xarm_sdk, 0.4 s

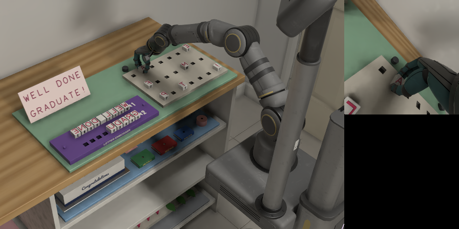R 670 33 39, 0 0 -100, 100 3 0, 24, tips 13 20 104, 18 57 105, 3 57 105. Base. Camera -519 987 1146, 55 -51 -66, -66 -75 3
arm.set_servo_cartesian([670.3, 32.6, 38.8, -179.9, 0.0, 91.6])
arm.set_gripper_position(252)
arm.move_thumb(12.8, 20.5, 104.5)
arm.move_index(18.0, 56.6, 105.2)
arm.move_middle(3.4, 57.3, 105.2)
base.move(0.0, 0.0, 0.0)

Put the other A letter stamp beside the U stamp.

arm.set_servo_cartesian([663.1, 52.2, 73.2, -179.9, 0.0, 91.6])
arm.set_gripper_position(99)
arm.move_thumb(13.6, 30.4, 102.3)
arm.move_index(17.7, 50.4, 103.6)
arm.move_middle(3.4, 54.7, 104.3)
base.move(-0.1, -0.1, 0.0)
